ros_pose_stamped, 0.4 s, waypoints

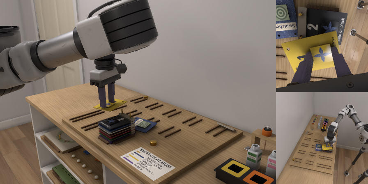R 566 34 136, 0 0 -100, -94 -34 0, 37. Base. Camera 127 -674 448, 60 73 -32, 77 -64 -2
pose: {position: {x: 0.5662, y: 0.0339, z: 0.1363}, orientation: {x: -0.817, y: 0.577, z: 0.000, w: 0.000}}
gripper: {position: 0.0368}
base: {forward: 0.0000, left: 0.0000, turn_left: 0.000}

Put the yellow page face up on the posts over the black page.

pose: {position: {x: 0.5571, y: 0.0123, z: 0.1239}, orientation: {x: -0.706, y: 0.708, z: 0.000, w: -0.003}}
gripper: {position: 0.0269}
base: {forward: 0.0000, left: -0.0002, turn_left: 0.000}
